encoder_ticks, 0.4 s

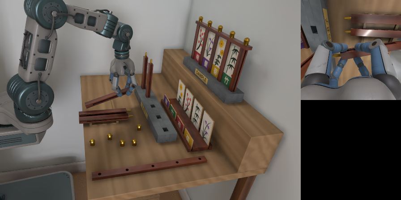R joints 55 -78 11 105 3 61 -112, 504 -2 101, 7 0 -100, -67 74 -5, 30, tips 0 -24 157, 28 0 156, 0 24 157, -27 0 157. Torso joints 492. Base. Camera 250 -878 595, 35 79 -50, 93 -36 9
2676,1160,2171,3242,2086,2739,774,30,0,-24,157,28,0,156,0,24,157,-27,0,157,492,0,0,2048

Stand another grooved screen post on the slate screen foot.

2713,1116,2072,3284,2201,2597,718,15,0,-5,147,3,0,143,0,-3,142,1,0,142,492,0,0,2048
